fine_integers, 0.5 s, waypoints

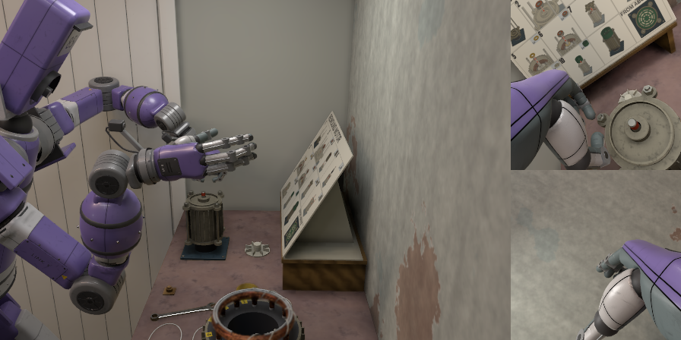R 545 -237 490, 83 53 18, 52 -85 10, 96, tips 15 -12 123, 21 106 124, 4 106 125, -13 107 122. L 493 269 199, 0 0 -100, -100 9 0, 11, tips 17 -29 107, 17 -66 108, 6 -44 74, -10 -40 66. Base. Camera 525 -1099 747, 7 93 -35, 100 -8 0
54465,-23700,48954,-17191,-5911,-21113,9600,1498,-1206,12306,2110,10566,12424,397,10634,12532,-1253,10670,12162,49266,26941,19886,21147,-23227,-20,1106,1742,-2851,10661,1736,-6554,10806,630,-4358,7406,-1015,-4019,6604,0,0,0

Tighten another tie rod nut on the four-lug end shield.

54477,-23737,48914,-17167,-5940,-21135,9600,1492,-1200,12307,2112,10562,12425,393,10631,12533,-1256,10666,12164,51517,26802,19774,29324,-11166,-1,1089,1776,-2811,10618,1729,-6575,10798,627,-4380,7430,-1015,-4018,6615,2,1,-1
